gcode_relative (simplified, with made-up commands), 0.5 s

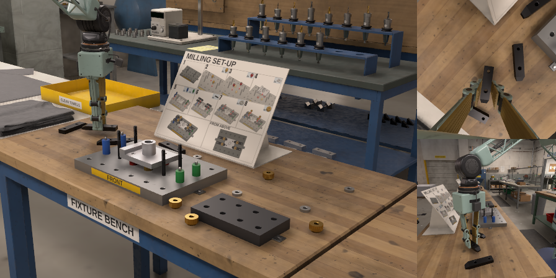R 963 412 891, 0 0 -100, -82 -58 0, 27. Camera -124 -1056 1436, 70 63 -32, 67 -74 1

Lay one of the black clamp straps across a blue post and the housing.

G91 G1 X-15.8 Y-29.7 Z82.5 A0.0 B0.0 C15.7 S0.0
